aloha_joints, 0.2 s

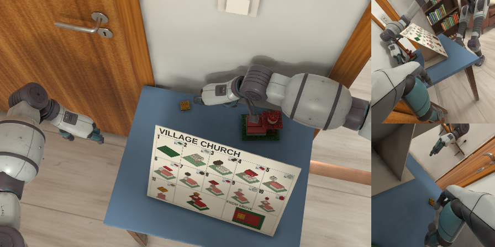R joints 110 44 -85 96 78 -48 -20, 819 -105 76, 21 -10 -97, 38 93 -1, 26, tips 24 26 133, 25 90 135, 9 54 93. L joints 124 45 -104 63 134 -84 -103, 810 339 95, 0 0 -100, 40 92 0, 50, tips 21 -10 153, 21 -106 155, 9 -54 93. Torso joints 332. Base. Camera 227 138 1449, 37 -8 -93, -28 -96 -2
[2.163, 0.791, -1.821, 1.098, 2.331, -1.464, -1.799, 0.42, 0.021, -0.010, 0.153, 0.021, -0.106, 0.155, 0.009, -0.054, 0.093, 1.914, 0.775, -1.477, 1.679, 1.369, -0.844, -0.355, 0.22, 0.024, 0.026, 0.133, 0.025, 0.090, 0.135, 0.009, 0.054, 0.093, 0.332, 0.000, 0.000, 0.000]

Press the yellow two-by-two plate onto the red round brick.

[2.162, 0.791, -1.821, 1.097, 2.332, -1.464, -1.801, 0.42, 0.021, -0.009, 0.153, 0.022, -0.106, 0.154, 0.009, -0.054, 0.092, 1.886, 0.666, -1.481, 1.576, 1.354, -0.801, -0.497, 0.22, 0.024, 0.026, 0.133, 0.025, 0.090, 0.135, 0.009, 0.054, 0.093, 0.333, 0.000, 0.000, 0.000]
